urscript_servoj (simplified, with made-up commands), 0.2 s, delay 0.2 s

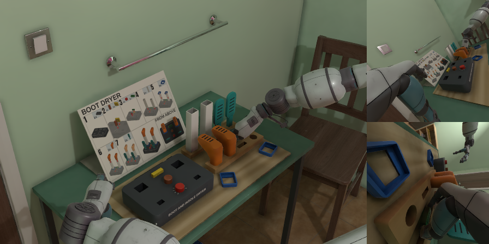R joints 49 60 -67 75 139 -19 -136, 745 -459 28, 70 -13 -70, 20 98 2, 39, tips 22 17 154, 21 97 155, 9 54 93. L joints 59 29 -27 54 96 -69 -72, 867 247 213, 18 -38 -91, -38 82 -42, 119, tips 22 14 152, 30 -130 154, 6 -130 154. Torso joints 553. Base. Camera 270 1013 1183, 34 -74 -58, -91 -42 0
right: servoj([0.8627, 1.0490, -1.1630, 1.3103, 2.4183, -0.3380, -2.3794])
right: rq_move(172)
right: set_thumb([0.022, 0.017, 0.154])
right: set_index([0.021, 0.097, 0.155])
right: set_middle([0.009, 0.054, 0.093])
left: servoj([1.0374, 0.5077, -0.4709, 0.9487, 1.6772, -1.2067, -1.2498])
left: rq_move(0)
left: set_thumb([0.022, 0.014, 0.152])
left: set_index([0.030, -0.130, 0.154])
left: set_middle([0.006, -0.130, 0.154])
set_torso([0.553])
set_base([0.000, 0.000, 0.0000])

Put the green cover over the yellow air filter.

right: servoj([0.8611, 1.0453, -1.1584, 1.3043, 2.4207, -0.3452, -2.3854])
right: rq_move(211)
right: set_thumb([0.022, 0.022, 0.154])
right: set_index([0.022, 0.089, 0.155])
right: set_middle([0.009, 0.054, 0.091])
left: servoj([1.0382, 0.5069, -0.4711, 0.9466, 1.6771, -1.2069, -1.2508])
set_base([0.000, 0.000, 0.0003])
